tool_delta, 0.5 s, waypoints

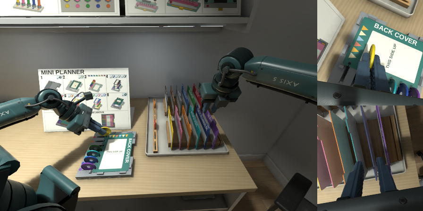R 190 304 408, -1 94 34, 100 -1 4, 23. L -225 396 389, 58 80 15, 24 0 -97, 4. Base. Head 28 35. Camera 491, 0 57 82, 100 0 0

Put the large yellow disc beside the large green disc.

R500500500 L468509477487499519496 E499500
